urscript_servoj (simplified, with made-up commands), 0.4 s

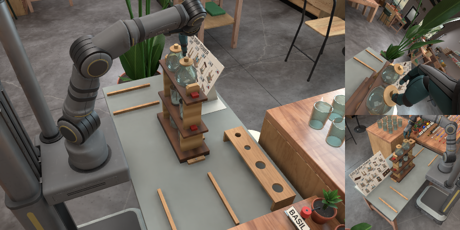R joints 47 16 60 79 21 76 -67, 464 117 486, 1 3 -100, 26 96 3, 16, tips 12 19 104, 13 59 106, 6 36 62. Torso joints 576. Base. Camera 116 -734 1011, 24 70 -67, 94 -35 -3
servoj([0.8210, 0.2811, 1.0434, 1.3785, 0.3714, 1.3284, -1.1749])
rq_move(206)
set_thumb([0.012, 0.019, 0.104])
set_index([0.013, 0.059, 0.106])
set_middle([0.006, 0.036, 0.062])
set_torso([0.576])
set_base([0.000, 0.000, 0.0000])

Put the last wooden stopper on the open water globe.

servoj([1.0252, 0.0478, 1.0476, 1.3923, 0.6046, 1.5146, -1.2576])
rq_move(205)
set_thumb([0.012, 0.020, 0.104])
set_middle([0.006, 0.036, 0.061])
